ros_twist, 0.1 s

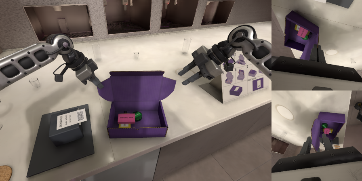R 553 -202 236, 23 57 -79, -92 -14 -36, 37. L 566 145 193, 20 -40 -89, 93 36 4, 2. Base. Head -1 38. Camera 126 -1 508, 79 -1 -62, -2 -100 0

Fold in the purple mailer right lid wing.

right_twist: {linear: {x: 0.063, y: 0.022, z: 0.000}, angular: {x: -0.28, y: 0.61, z: -0.16}}
right_gripper: {position: 0.037}
left_twist: {linear: {x: 0.000, y: 0.000, z: 0.000}, angular: {x: 0.00, y: 0.00, z: 0.00}}
left_gripper: {position: 0.000}
cmd_vel: {linear: {x: 0.000, y: 0.000}, angular: {z: 0.00}}
head: {pan: 0.00, tilt: 0.00}
